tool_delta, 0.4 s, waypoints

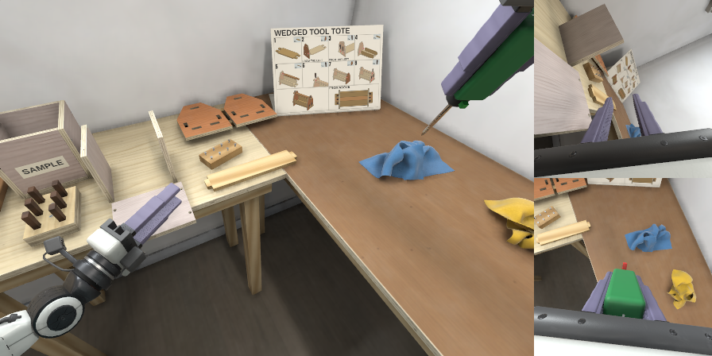R 281 146 346, 0 92 39, 100 0 -1, 42. L -202 405 375, 49 -7 87, 20 -96 -19, 40. Base. Head 0 43. Camera 496, 0 68 73, 100 0 0

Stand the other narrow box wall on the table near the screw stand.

R500500498500500500490 L491494489497475558500 B500500500 E501500
